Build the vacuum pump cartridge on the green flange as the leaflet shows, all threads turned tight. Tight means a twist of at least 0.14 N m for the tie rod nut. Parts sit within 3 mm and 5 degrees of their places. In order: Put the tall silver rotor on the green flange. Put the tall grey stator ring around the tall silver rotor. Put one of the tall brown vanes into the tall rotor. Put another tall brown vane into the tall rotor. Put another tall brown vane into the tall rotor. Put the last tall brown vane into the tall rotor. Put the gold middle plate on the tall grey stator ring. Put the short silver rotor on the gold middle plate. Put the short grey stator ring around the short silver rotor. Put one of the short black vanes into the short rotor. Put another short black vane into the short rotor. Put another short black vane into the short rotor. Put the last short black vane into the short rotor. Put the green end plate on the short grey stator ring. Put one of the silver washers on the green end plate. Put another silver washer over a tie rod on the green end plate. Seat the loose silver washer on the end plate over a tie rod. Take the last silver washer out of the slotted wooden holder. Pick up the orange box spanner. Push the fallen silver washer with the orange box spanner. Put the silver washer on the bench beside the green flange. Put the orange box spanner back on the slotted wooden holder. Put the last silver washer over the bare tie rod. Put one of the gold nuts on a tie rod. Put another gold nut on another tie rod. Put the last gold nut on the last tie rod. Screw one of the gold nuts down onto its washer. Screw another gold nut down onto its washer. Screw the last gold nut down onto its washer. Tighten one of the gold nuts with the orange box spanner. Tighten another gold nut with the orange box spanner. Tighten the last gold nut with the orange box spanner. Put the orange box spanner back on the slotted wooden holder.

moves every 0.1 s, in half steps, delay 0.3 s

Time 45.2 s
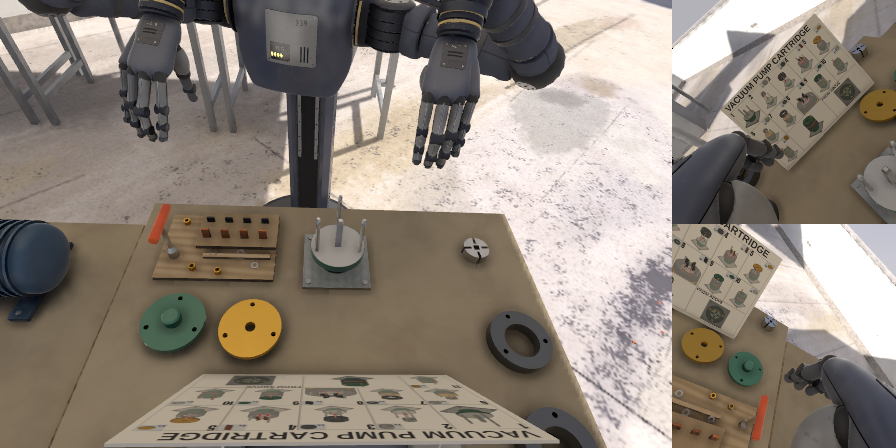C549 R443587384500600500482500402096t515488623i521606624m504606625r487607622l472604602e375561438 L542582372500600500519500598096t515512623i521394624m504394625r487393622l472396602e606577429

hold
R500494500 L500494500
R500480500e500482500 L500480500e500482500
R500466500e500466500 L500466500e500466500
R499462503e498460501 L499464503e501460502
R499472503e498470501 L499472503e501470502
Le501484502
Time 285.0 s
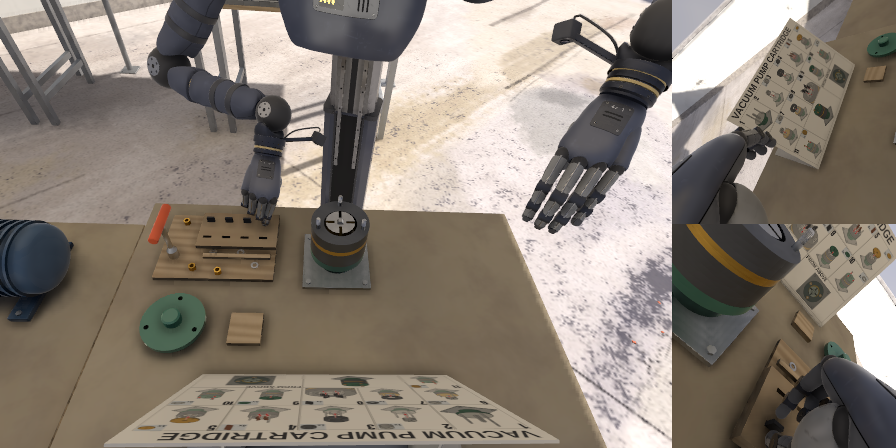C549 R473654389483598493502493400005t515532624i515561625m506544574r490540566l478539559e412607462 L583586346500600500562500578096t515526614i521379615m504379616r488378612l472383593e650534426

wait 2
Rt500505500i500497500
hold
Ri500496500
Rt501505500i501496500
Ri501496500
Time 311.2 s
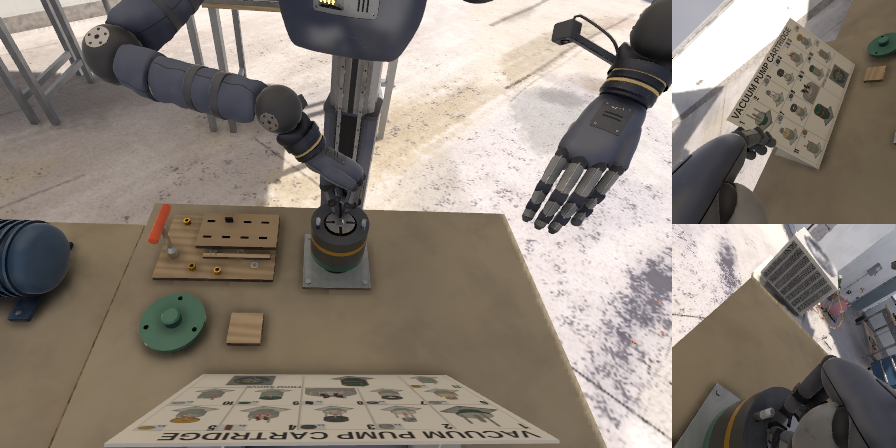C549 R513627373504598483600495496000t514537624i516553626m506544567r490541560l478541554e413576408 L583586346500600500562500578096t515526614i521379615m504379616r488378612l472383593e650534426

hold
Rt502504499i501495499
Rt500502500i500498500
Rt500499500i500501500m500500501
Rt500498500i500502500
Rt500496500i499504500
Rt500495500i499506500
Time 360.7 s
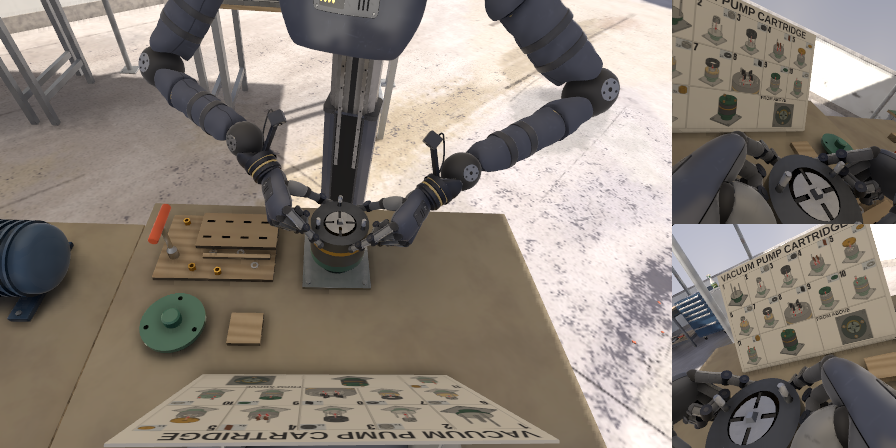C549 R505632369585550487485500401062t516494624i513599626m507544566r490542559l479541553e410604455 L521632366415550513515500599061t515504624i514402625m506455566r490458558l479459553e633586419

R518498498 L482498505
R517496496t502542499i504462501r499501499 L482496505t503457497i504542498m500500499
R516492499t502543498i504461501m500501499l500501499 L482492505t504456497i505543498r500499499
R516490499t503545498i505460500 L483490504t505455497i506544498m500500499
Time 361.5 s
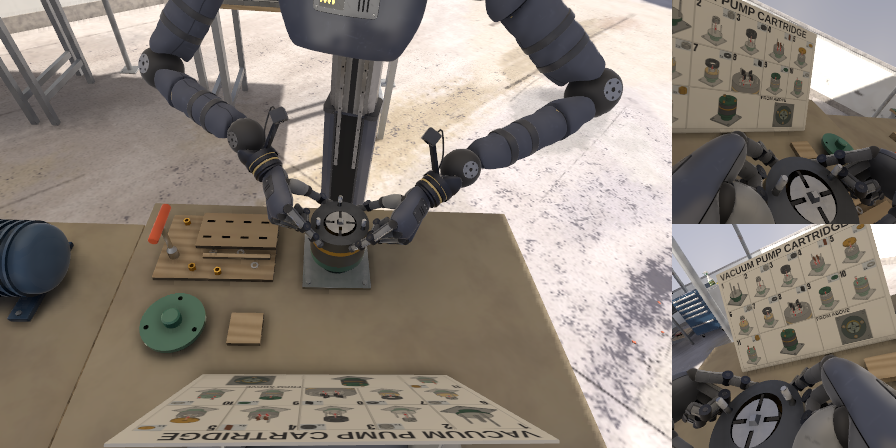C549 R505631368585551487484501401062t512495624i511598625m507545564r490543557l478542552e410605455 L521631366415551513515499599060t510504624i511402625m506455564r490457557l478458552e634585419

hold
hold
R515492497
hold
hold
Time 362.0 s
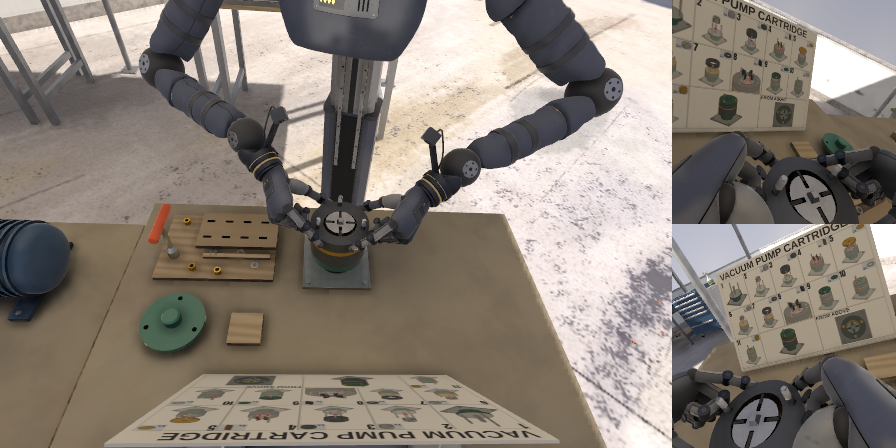C549 R505631369585551487484501401062t512495624i511599625m507545563r490543556l478542551e410605455 L521631366415551513514498599060t509503624i511402625m506455563r490457556l478458551e634585419

hold
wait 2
R509498499t503532501i504470503 L488500503t505468500i505531501
R504504499t501507501i501493501 L494504502t501492501i501507501
R502506499t500499500i500501500 L498506501t500501500i500499500
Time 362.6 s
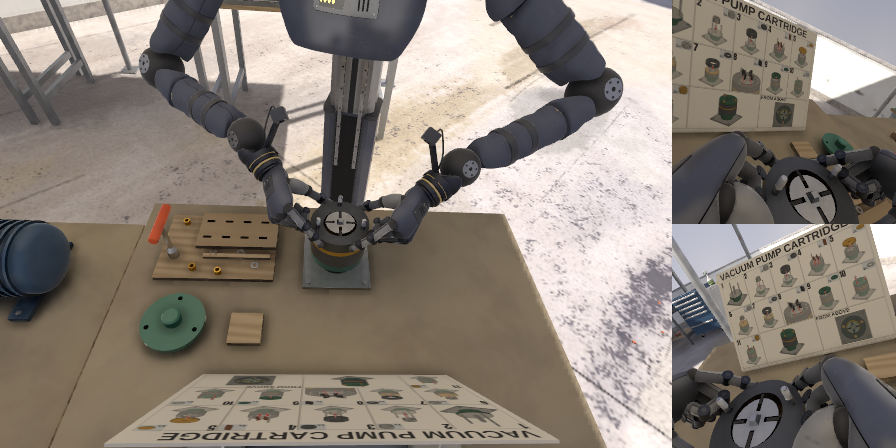C549 R505631369585551487484501401062t511495624i511599625m507545563r490543556l478542551e410605455 L521631366415551513514499599060t509503624i511402625m506455563r490457556l478458551e634585419

R496506501t499498500i500502500 L503506501t499502500i500498500
R485506503t499497500i500503500 L512504499t499503500i500497500
R478504503t499496499i500503499m500500501r500499501l500500501 L522504497t499504499i500496499m500500501r500500501l500500501
R471502503t501496499i502503499m500499505r500498503l501498503 L531502496t502506499i502495499m500501505r500501502l500500503
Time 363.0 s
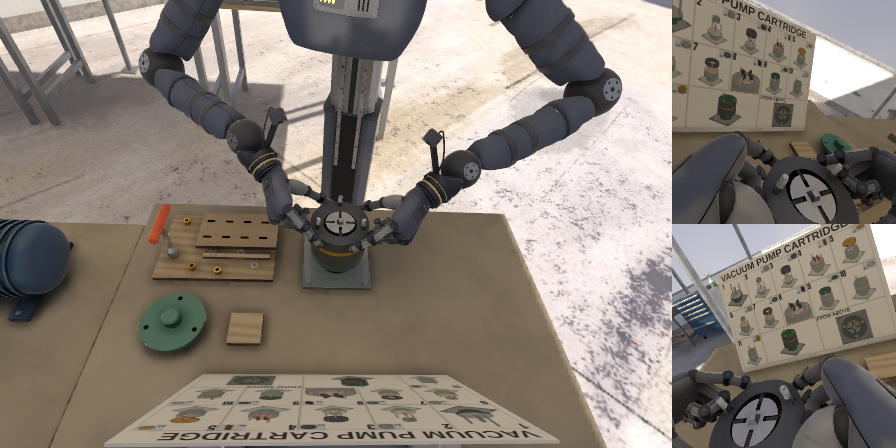C549 R504632369586550487485500401065t512493624i511601625m507545563r490543556l478542551e410604455 L521632366415550514515499599063t510506624i511399624m506455563r490457556l478458551e634585419

R467502505t502497500i503503500m500500506r500497504l501497504 L534502494t504504500i503497500m500500506r500502506l500501503
R466502506t503499500i503503499m500500506r500499506l500499504 L533502495t504503500i503499500m500500506r500501504l501502505
R469500504t502500500i502503499m500500506r500499505l500500503 L528500495t503500500m500500506l500501503
R478500503r500500504l501500502 L522500497t502500500i501500500m500501505r500500502
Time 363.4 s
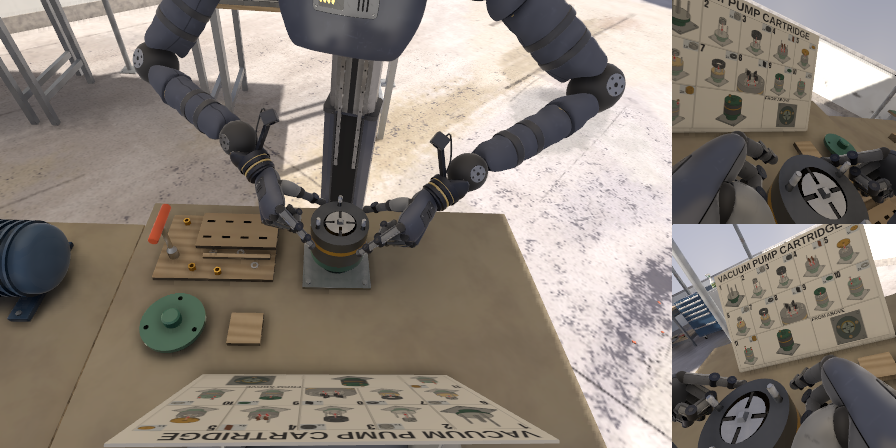C549 R499632369586550487485500401069t512489623i512602625m507544566r490542558l478540553e405601457 L526632365414550513515500599071t510511623i512394623m506456566r490458558l478459553e637582421

R487500502i501501500l501500502 L513500498l500500502
Rr500500502 L506500498r500500502
Rl500500502 Lr500500502
Lr500500502l501500501
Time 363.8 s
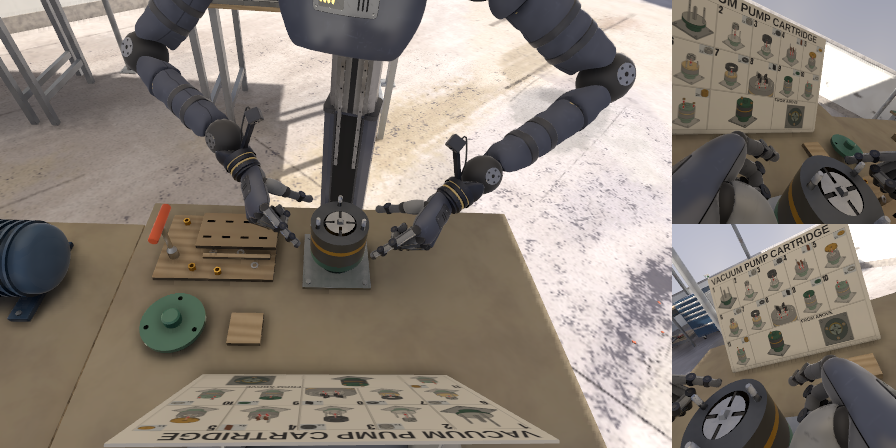C549 R493633370586550487485500401072t515488623i515606623m507544573r490540564l479539557e401598458 L532632364415550513515500599071t514512623i515394623m506457574r490459563l478460557e639579422

Rm500500501 Lr500500502
R498498501
Lr500501501l500501501
R500500500i502500500m499500506
Ri505500500m498508527
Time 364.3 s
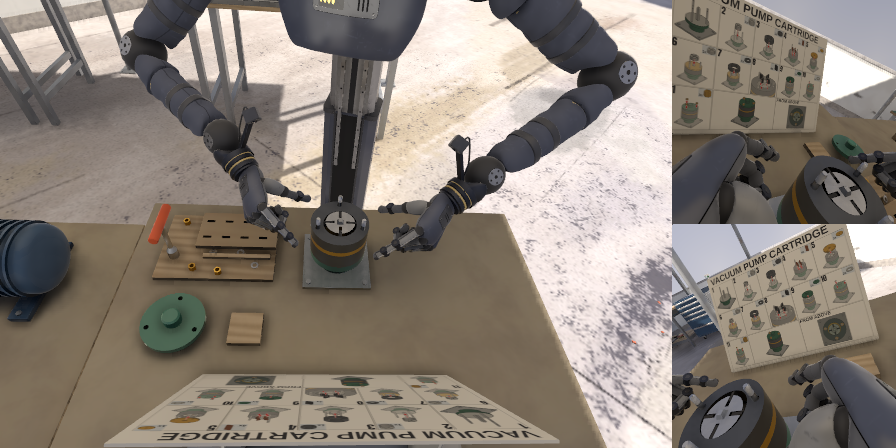C549 R493633370586550487485500401072t515488623i515606624m507544574r490540566l478539559e401597458 L533632364414550513515500599071t515512623i515394623m506457574r490459565l479460559e639579422

Ri507500501m499534546
Ri506500500m500558541
Rm502546522
Ri502500500m502527503
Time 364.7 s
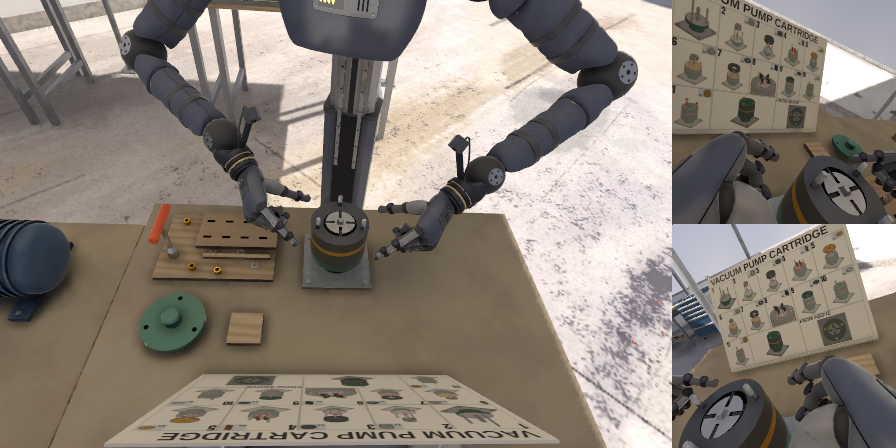C549 R493633370586550487485500401073t515488623i519605624m505547594r490540566l478539559e401597458 L533632364414550513515500599071t515512623i515394623m506457574r490460566l479461560e639579422

Rm501512499
hold
hold
Li501500500m500500501
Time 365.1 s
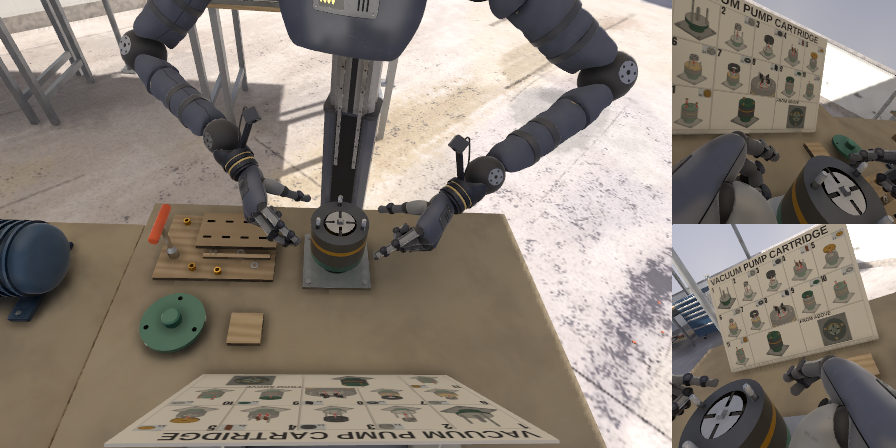C549 R493633370586550487485500401096t515488623i524606624m506602625r490540566l478539559e401597458 L533632364414550513515500599071t515512623i515394623m506457574r490460566l479461560e639579422

Li503500501m499499512
Li506500501m498486534
Li507500501m499456547
Li506500500m501443536
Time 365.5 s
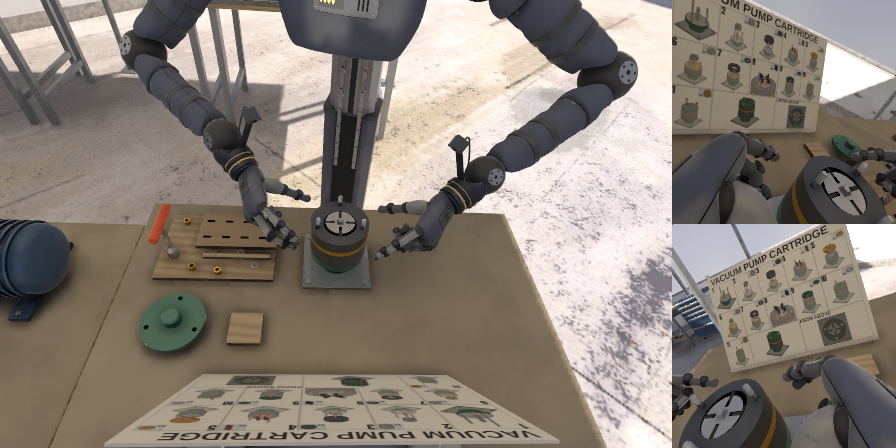C549 R493633370586550487485500401096t515488623i524606624m507606625r490540566l478539559e401597458 L533632364414550513515500599071t515512623i516394624m506457577r490460566l479461560e639579422

Li503500500m502454515
Lm501475501
hold
hold
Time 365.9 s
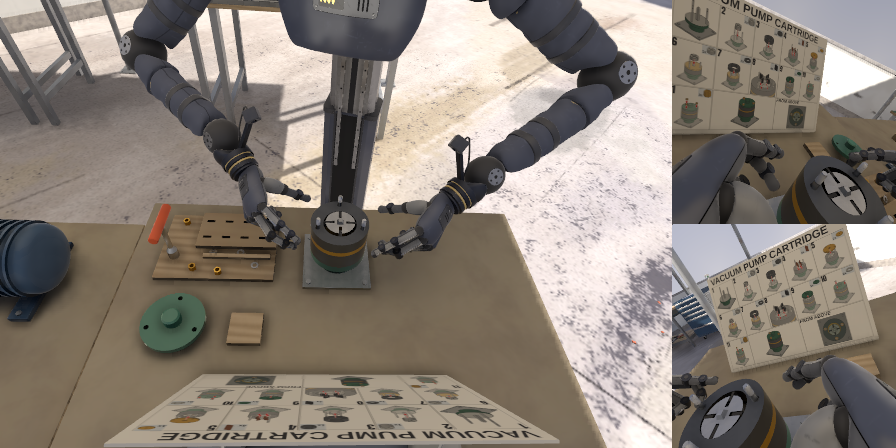C549 R493633370586550487485500401096t515488623i524606624m507606625r490540566l478539559e401597458 L533632364414550513515500599095t515512623i523396625m505409626r490460566l479461560e639579422

Lm500499500
R503500501 L498500501
R516500499 L483502504
R530500494e519518489 L467502505
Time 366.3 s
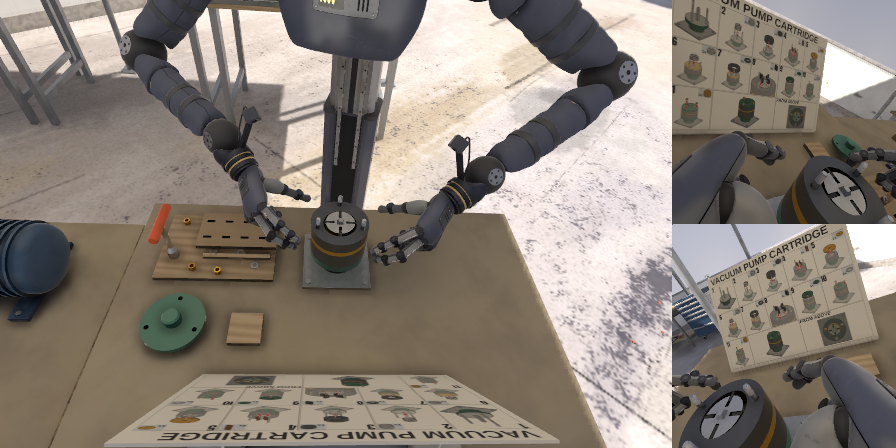C549 R493633370586550487485500401096t515488623i524606624m507606625r490540566l478539559e401597458 L533632364414550513515500599096t515512623i523397625m506393625r490460566l479461560e639579422

R534502494e523522487 L465502505
R533502495e525520490 L469502504
R527500496e523516494 L473500504
R522498497e518514495 L478500503
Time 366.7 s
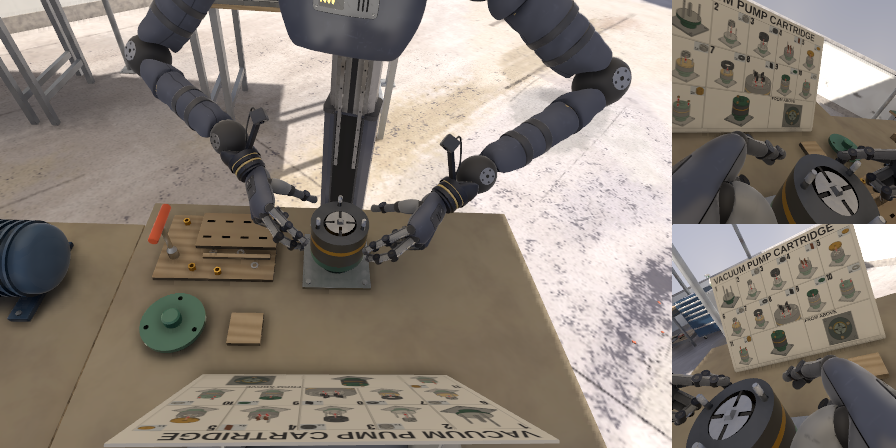C549 R498633369586550487485500401096t515488623i524606624m507606625r490540566l478539559e405601457 L527633365414550513515500599096t515512623i523396625m506393625r490460566l479461560e636583421

R519500497e515512494 L481500503
R518500498e514510495 L483500504
L489500502
R503500501
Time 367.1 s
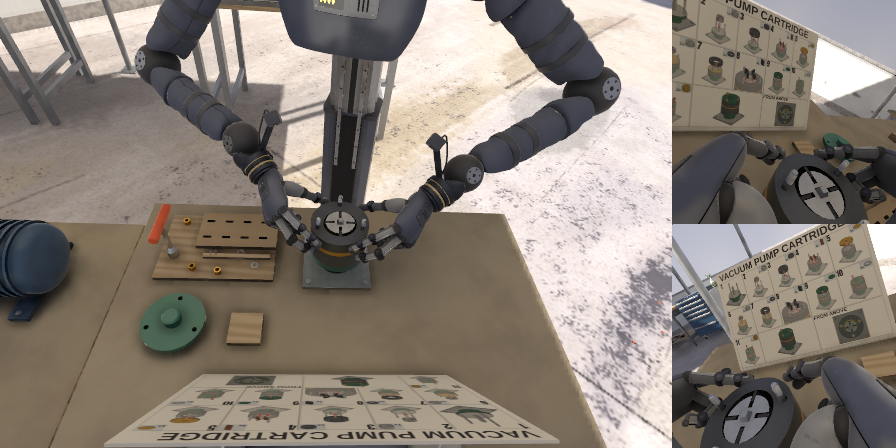C549 R504633368586550487485500401096t515488623i524606624m507606625r490540566l478539559e409604455 L521633366415550513515500599096t515512623i523396625m506393625r490460566l479461560e634586420

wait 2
R500500500t500506501i500496501m500497500 Lt500494501i501500500m500503500
Rt500510501i500491501m500494500 Lt500490501i500501500m500506500
Lt500491501
Rt500503501i500498501m500494500 L498500501t500498501m500506500
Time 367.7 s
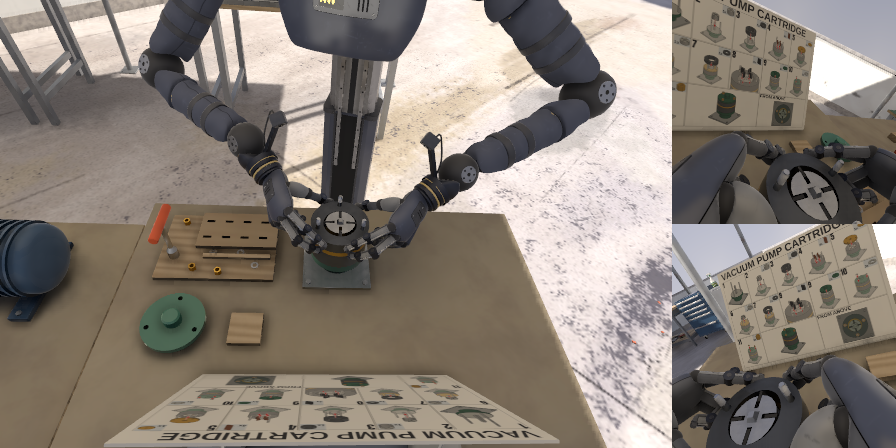C549 R505633368586550487485500401096t515491623i524604625m507604625r490540566l478539559e410605455 L521633366414550513515500599096t515509624i524395625m506395625r490460566l479461560e633587420

Rm500494500 Lm500506500
Rt501517503i499488503m500493501r500500499 Lt501491502i500502501m500502501
Rt502537501i499480502m500487500r500500497l501500498 Lt501471502i500509503m500509501r500499498l500499498
Rt503553496i499473501m500480499 Lt502455498i499517503m500517500r500500497l501500497
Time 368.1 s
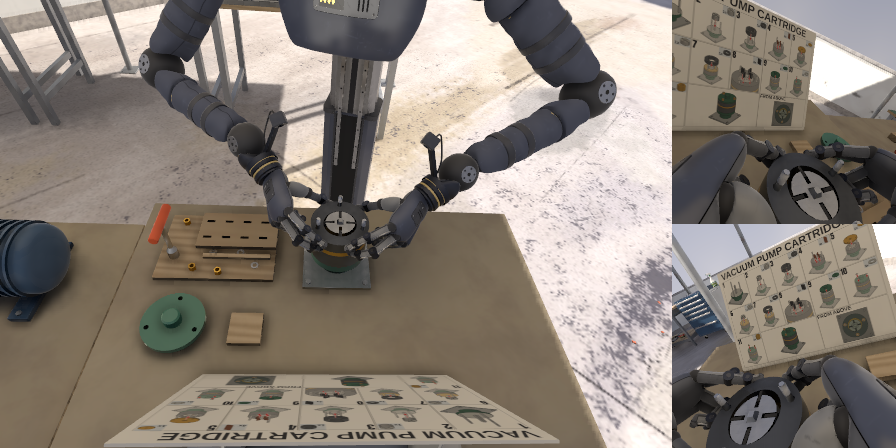C549 R505633368586550487485500401095t514491623i524603625m506599625r490540566l478539559e410605455 L521633366414550513515500599095t514508624i523397625m506401625r490460566l479461560e633587420

R503500501i499473502m500479499r500500497l501500497 Lt503449495i499522504m500523499r500500497l501499497
Ri499472502r500500497 Lt503451495i499523504r500500497l501499497
Rm499478499l501500498 Lt503452495r500500497
Rr500500497l500500498 L494500499i499524504r500500497l500500498
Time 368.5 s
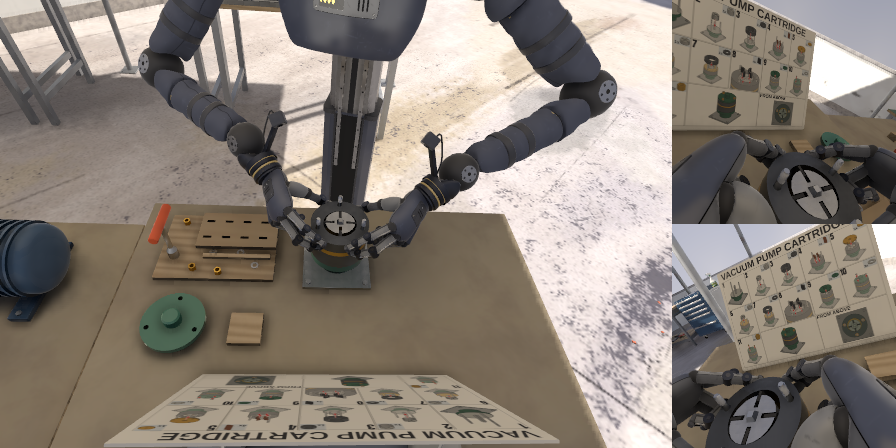C549 R505633369586550487485500401090t514495624i524602624m507599625r490540563l479539557e410604455 L521633366415550513515500599090t514504624i523397625m506400625r490460563l479461557e633587420

R506500498 Lr500500497l500500498
Rr500501497l500500498
Lr500499497l500499498
Rr500501498l500501498 L493500500
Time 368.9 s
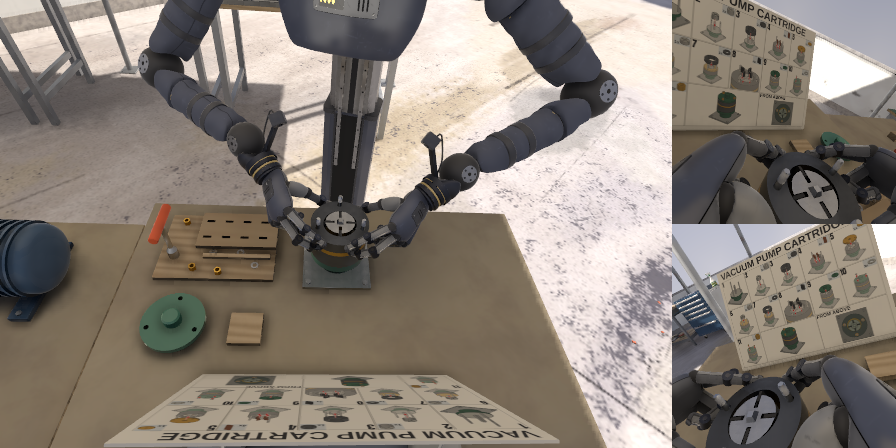C549 R505633369585550487485500401090t514495624i523602624m506598625r490540559l479540554e410604455 L521633366415550514515500599090t514503624i523397625m506400625r491460559l479460554e633586420

hold
Lr499499499l500499499
R508502497r499501499l500501499
hold
L492500498t504452495r500499499
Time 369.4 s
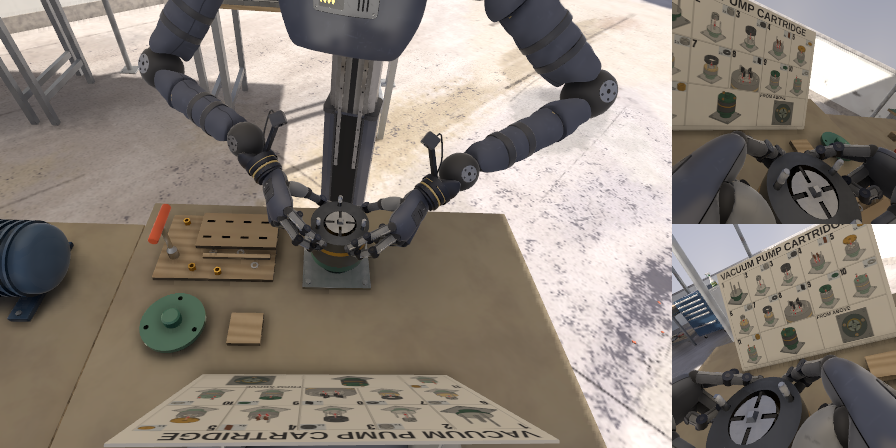C549 R505633369585550487485500401090t514495624i523602624m506598625r490541557l478540552e410604455 L521633366415550513515500599090t514504624i523397625m506400625r490459557l478459552e633586420

Rr500502499
hold
hold
hold
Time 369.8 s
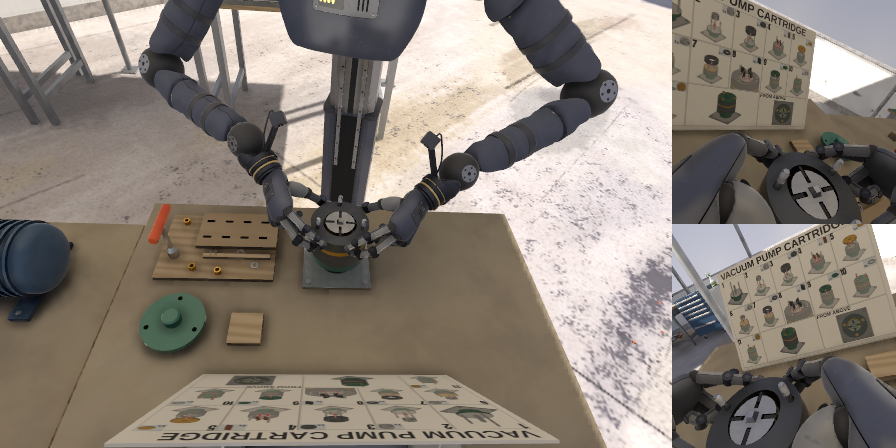C549 R505633368585550487485500401091t514494624i523602624m506598625r490542556l478541551e410605455 L521633366415551513515499599090t513504624i523397625m506400625r490458556l478458551e633586420

hold
hold
hold
hold
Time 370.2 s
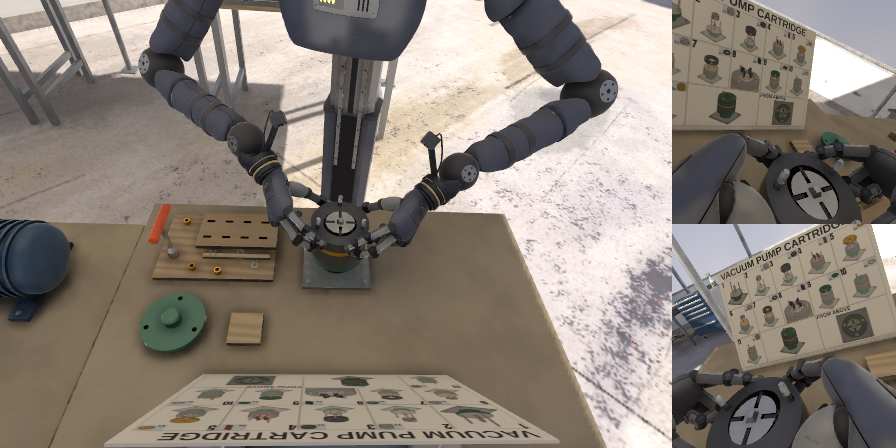C549 R505633368585550487485500401091t514494624i523602624m506598625r490543556l478541551e410605455 L521633366415551513515499599090t513504624i523397625m506400625r490458556l478458551e633586420

hold
Lt505452496r500499500
hold
hold
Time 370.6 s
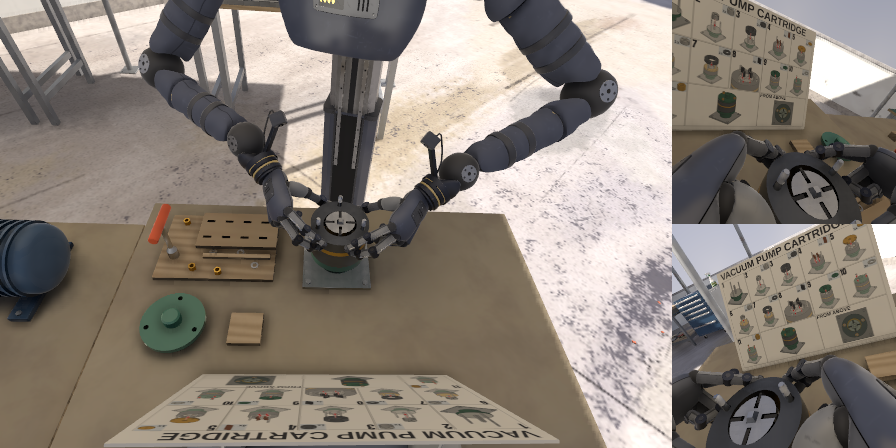C549 R505633368585550487485500401091t514494624i523602624m506598625r490543556l478541551e410605455 L521633366415551513515499599090t513504624i523397625m506400625r490458556l478458551e633586420

hold
hold
hold
hold
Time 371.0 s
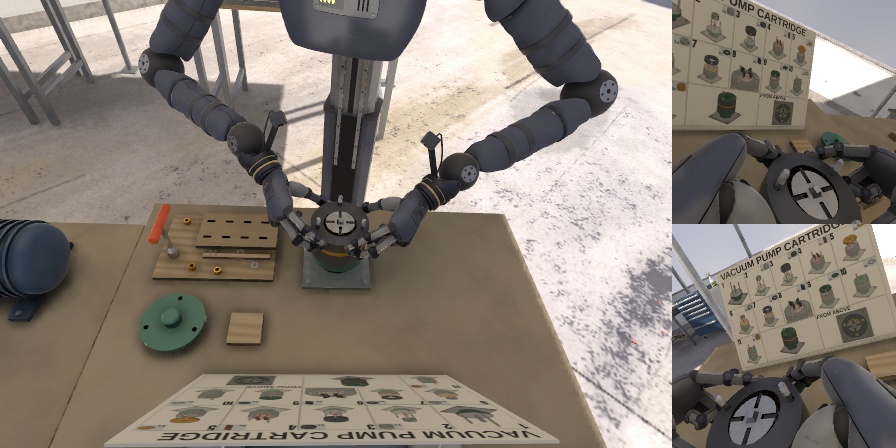C549 R505633368585550487485500401091t514494624i523602624m506598625r490543556l478541551e410605455 L521633366415551513515500599090t514504624i523397625m506400625r490457556l478458551e633586420

hold
hold
hold
hold
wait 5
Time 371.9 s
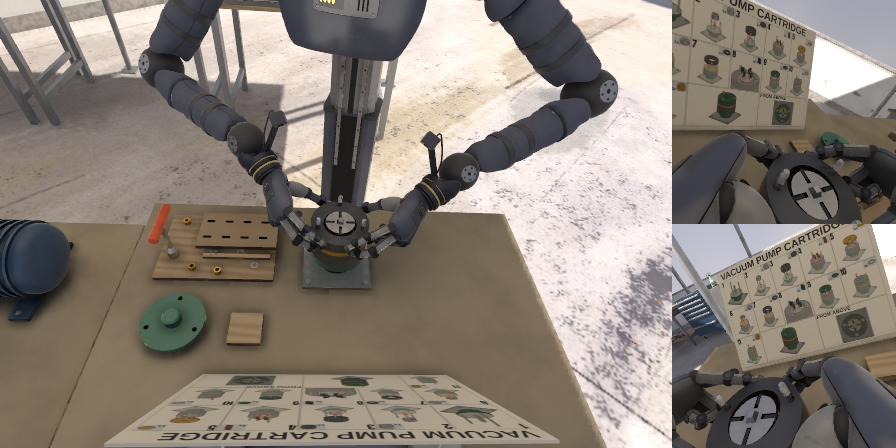C549 R505633368585550487485500401091t514494624i523602624m506598625r490543556l478541551e410605455 L521633366415551513515500599090t514504624i523397625m506400625r490457556l478458551e633586420

Lt506452496m499523499
hold
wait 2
L491502501
hold
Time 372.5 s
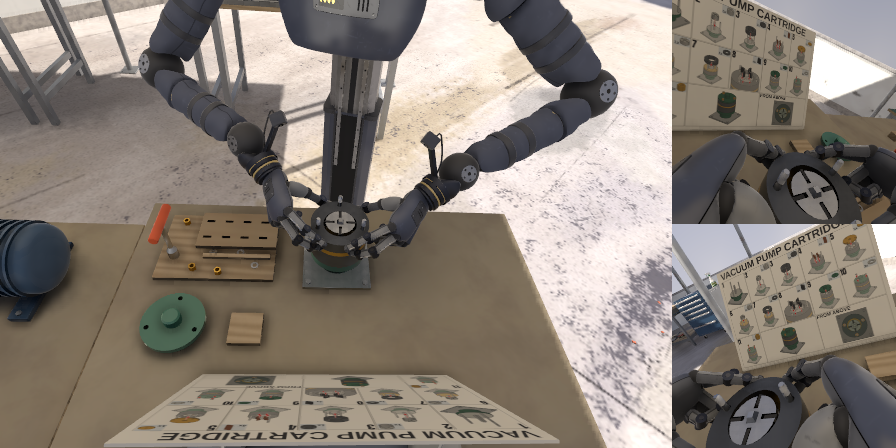C549 R505633368585550487485500401091t514494624i523602624m506598625r490543556l478541551e410605455 L521633366415551513515500599090t514504624i523397625m505400625r490457556l478458551e633586420

hold
hold
hold
hold
hold
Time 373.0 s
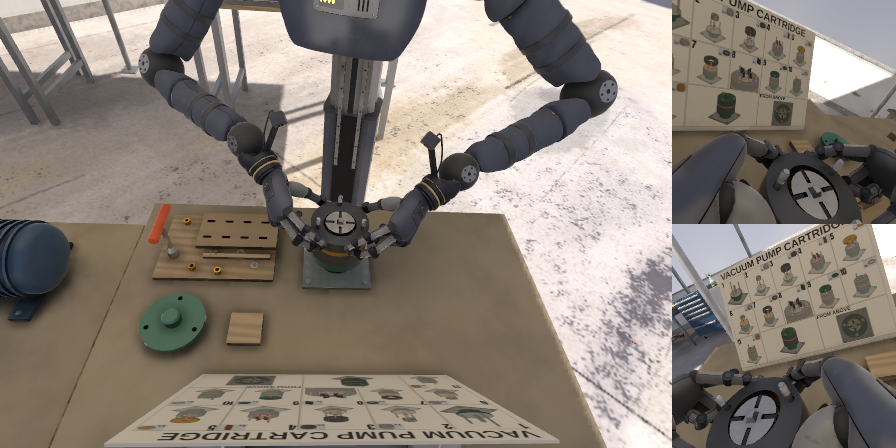C549 R505633368585550487485500401091t514494624i523602624m506598625r490543556l478541551e410605455 L521633366415550513515500599090t514504624i523397625m505400625r490457556l478458551e633587420

hold
hold
hold
hold
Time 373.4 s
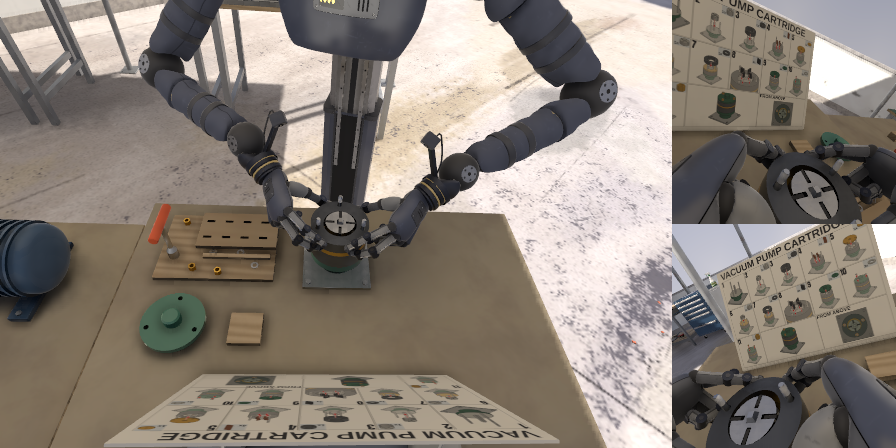C549 R505633368585550487485500401091t514494624i523602624m506598625r490543556l478541551e410605455 L521633366415551513515500599090t514504624i523397625m505400625r490457556l478458551e633587420

hold
hold
hold
R509500499 L491500501
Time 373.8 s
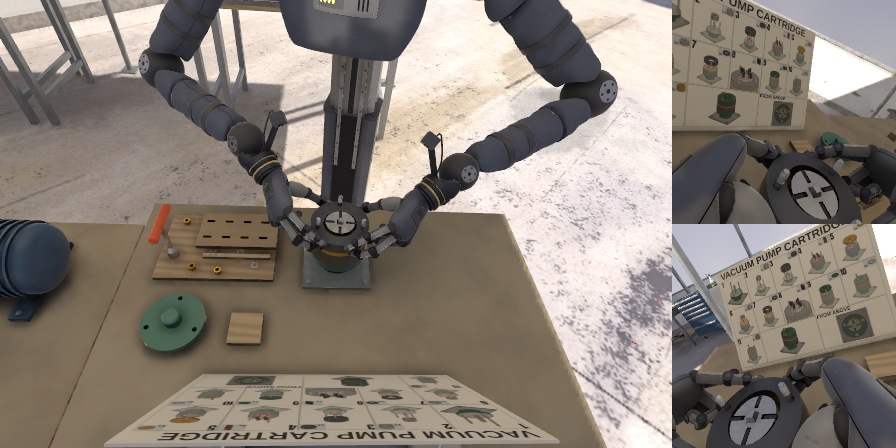C549 R505633368585550487485500401091t514494624i523602624m506598625r490543556l478541551e410605455 L521633366415551513515500599090t514504624i523397625m505400625r490457556l478458551e633587420

R509498499 L491498501
R508496497t505550496 L491496501
R508494497 L491494501
R509490499 L493490500
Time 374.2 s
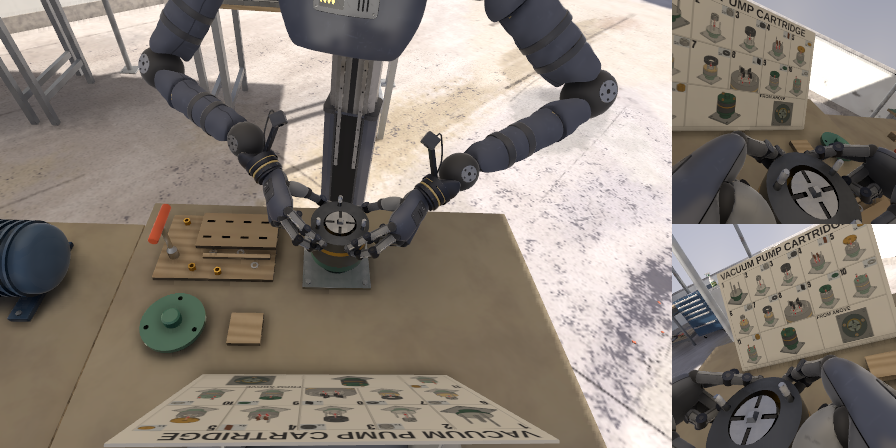C549 R505633368585551487485500401090t513494624i523602624m506598625r490543556l478541551e410605455 L521633366415551513515500599090t514504624i523397625m505400625r490457556l478458551e633586420

R509488499 L493488500
R506486498 L493486500
R506482498 L493482500
R506480498 L493482500
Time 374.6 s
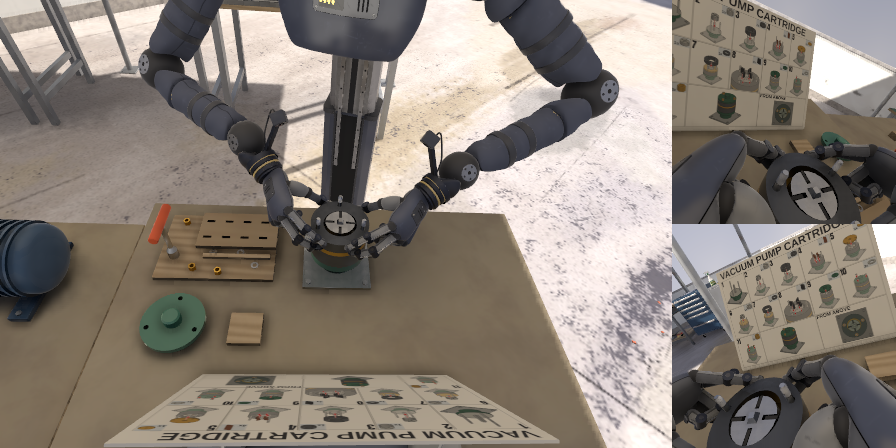C549 R505632368585551487485501401090t512495624i523602624m505598625r490543556l478541551e410605455 L521632366415551513515499599090t512504624i522397625m504401625r490457556l478458551e633586420

R506480498 L493482500
Rt508549496i499473502
hold
hold
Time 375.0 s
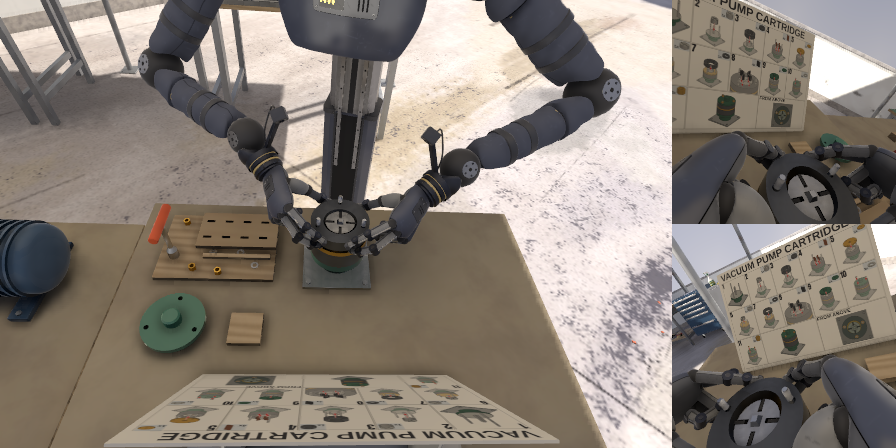C549 R505630368585551487484501401090t511495624i523602624m505598625r490543556l478541551e410604455 L521630366415551513515499599090t512504624i522397625m504400625r490457556l478458551e634585419

hold
R506490498 L493490500
R506486498 L493486500
R506484498 L493484500
R506482498t509550496 L493482500
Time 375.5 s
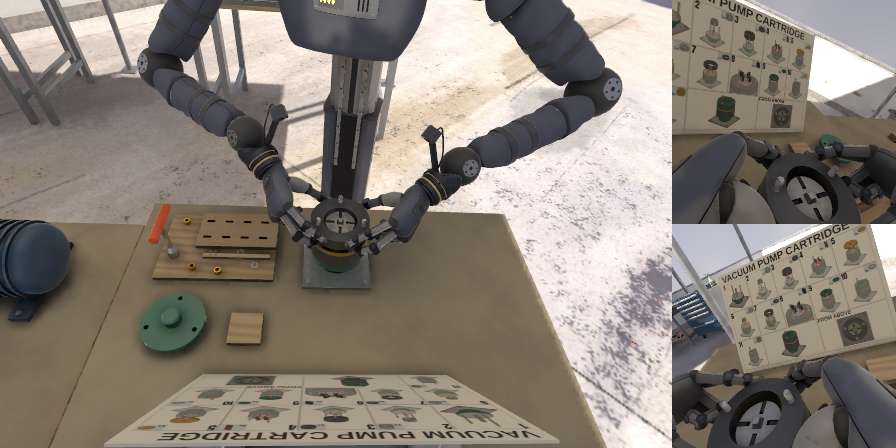C549 R505630368585551487485501401090t512495624i522602624m505598625r490543556l478541551e410604455 L521630366415551513515499599090t512504624i522397625m504400625r490457556l478458551e634585419

R506480498 L493480500t509452496e502494492
R506478498 L493480500e503492491
R506478498 L493480500
R506480498 L493480500
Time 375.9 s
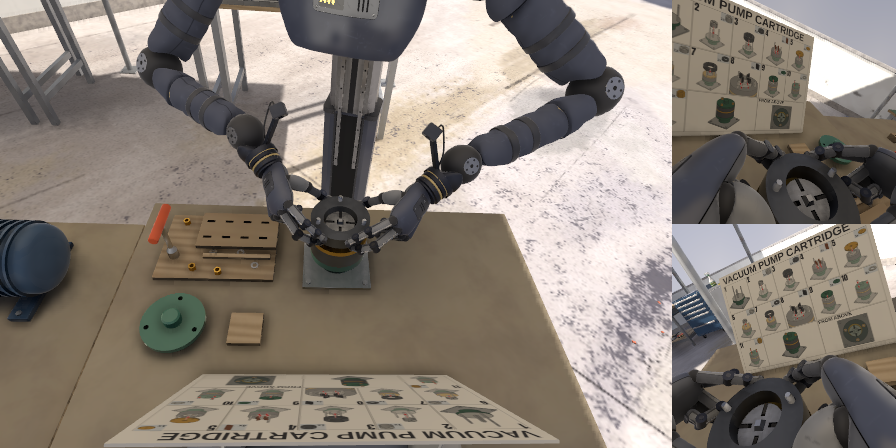C549 R505628368585551487485501401090t512495624i522602624m505598625r490543556l478541551e409604454 L521628366415551513515499599090t512504624i522397625m504401625r490457556l478458551e635584418

R506480498 L493480500
R506480498 L493482500
L493486500
hold
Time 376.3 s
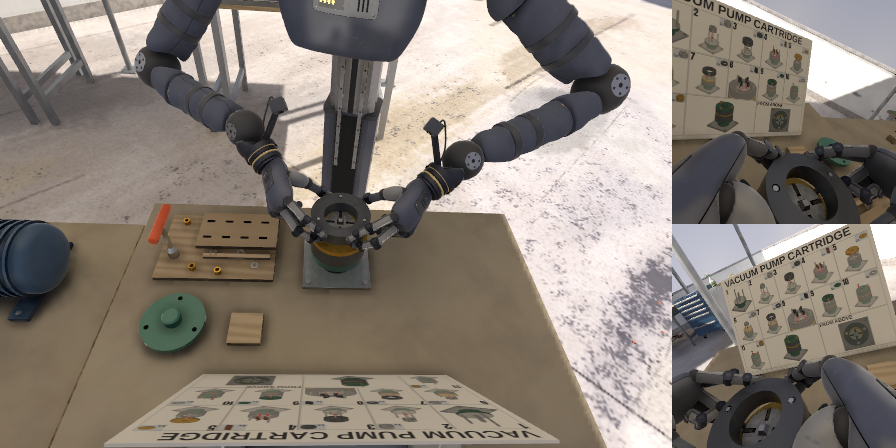C549 R505626368585551487485501401090t512495624i522602624m505598625r490543556l478541551e409603454 L521626366415551513515499599090t512504624i522397625m504401625r490457556l478458551e635582417

hold
hold
R509490499 Lt505475501i500511502m501512500
R511488498 Lt499500500i500501500m500500501
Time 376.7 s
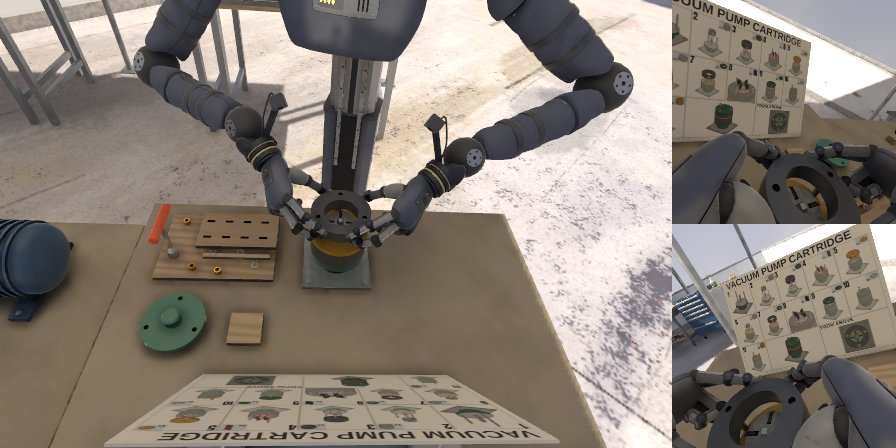C549 R505624368585551487485500401090t512495624i522602624m505598625r490543556l478541551e408603453 L521625366415551513515499599090t512504624i522397625m504401625r490457556l478458551e636581417

R512488497 Lt500501500i500499499m500498500
R511488498 Lt501502500i501498500m500497500
R511488498 Lt502501500m500497500
R512486497 Lt502500501m500497500
R512482497t511550496 L504498499t502499501
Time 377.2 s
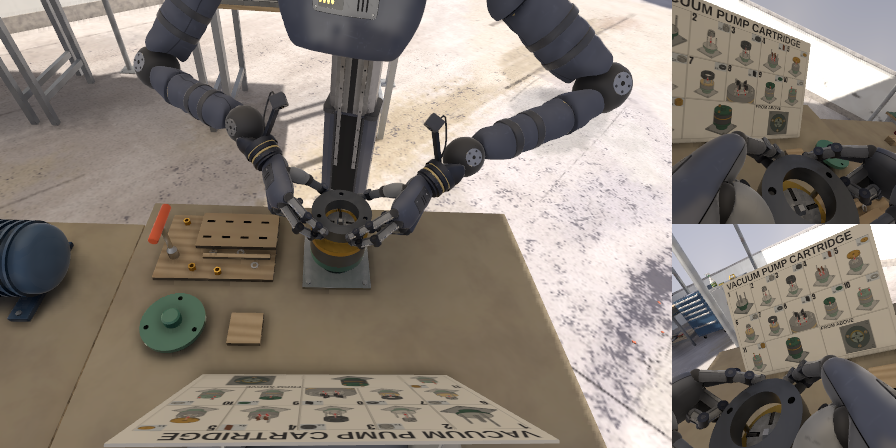C549 R505624368585551487485501401090t512495624i522601624m504598625r490543556l478541551e409603453 L520624366415551513515500599096t510508623i521395624m504398626r490457556l478458551e635582417

Rt506550496i501473502 L509498499
L516498499t502499500
L522498500t502498500
L528498498t501500499m500499500
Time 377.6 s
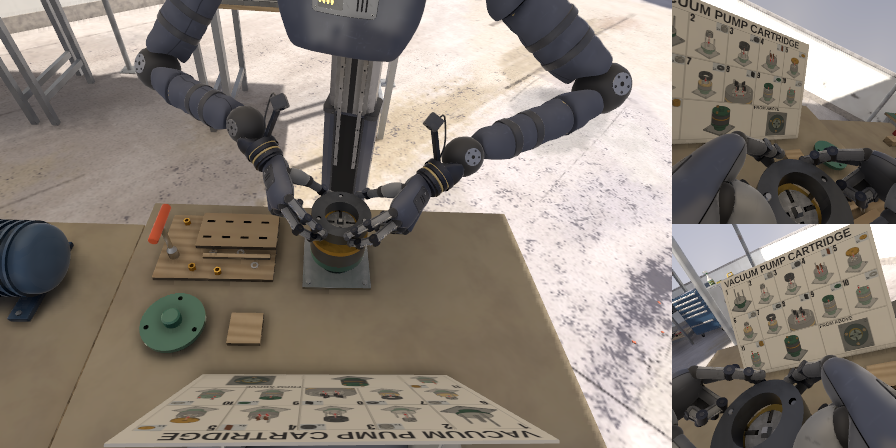C549 R505625368585552487484502401090t509495624i520601624m503598625r490543556l478541551e409604453 L520623366415550513515500599096t512510623i522395624m504395626r490457556l478458551e636581417

L531498496t501503500m501499500r500500503l500500503
L531504496499496506500i501499500m502499500r500501504l501502505
L533508495500490510500t501503500r500504505l500501503
L535514495501486512500r500502505l500502504
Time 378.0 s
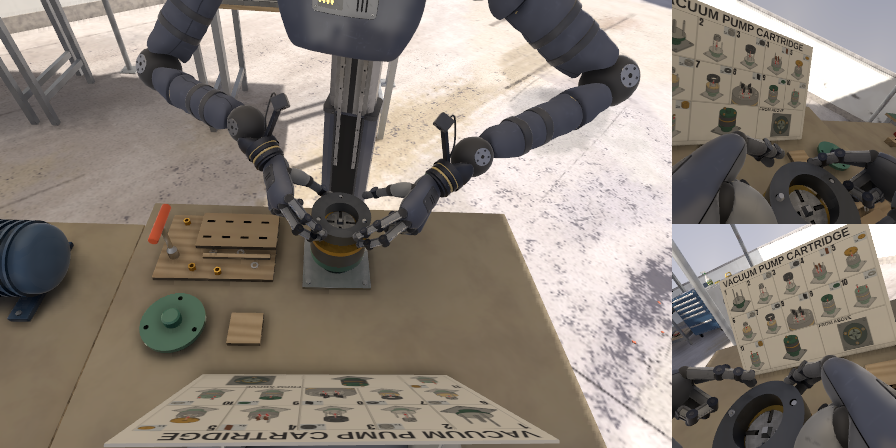C549 R505625368585552487483502401089t507495623i520601624m503598625r490543556l478541551e410604453 L526623365414550513515500599096t514510623i522395624m504394626r490457558l478458553e638577418

L538516491500484514500r500500504l500501504
L535520488500482517500r500499503l501501503
L530522484498482518500r500500502
L520522479498480518500l500500501
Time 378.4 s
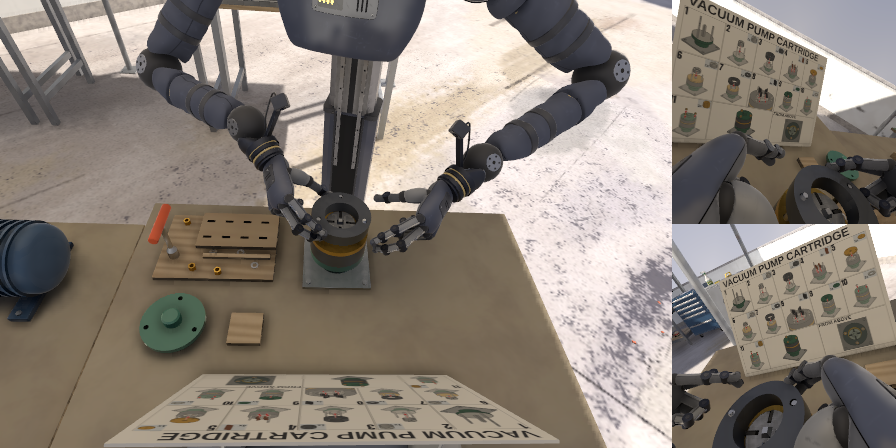C549 R506625368585552487483502401089t507495623i520601624m503598625r490543556l478541551e410604454 L532625363410543505506501600096t515512623i523395625m506394626r490460563l478461558e638582430

L510522476500480517500m501500500r500501501l500500501
L501520477501482516500
L498516479500484514500
L495514482501486512500
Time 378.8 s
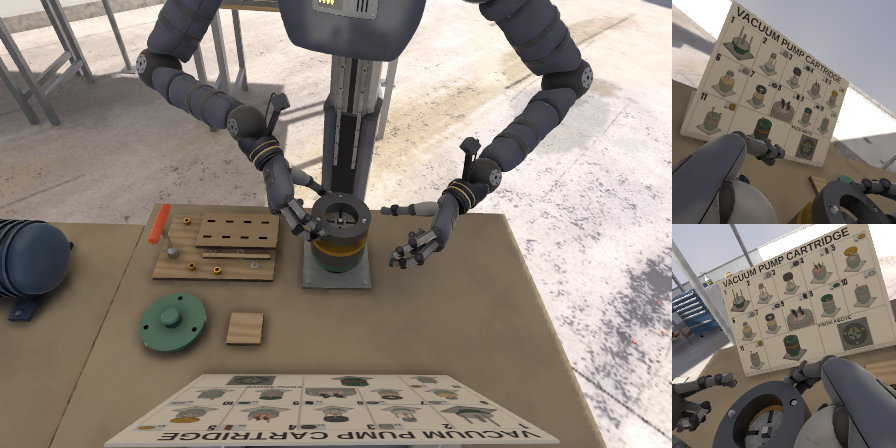C549 R505625368585552487483502401089t507495623i520601624m503598625r490543556l478541551e410604453 L536630358405530491491501600096t515512623i523395625m506394626r490460565l478461559e631593443

L494510487498490508500
L497506492499496506500
hold
hold
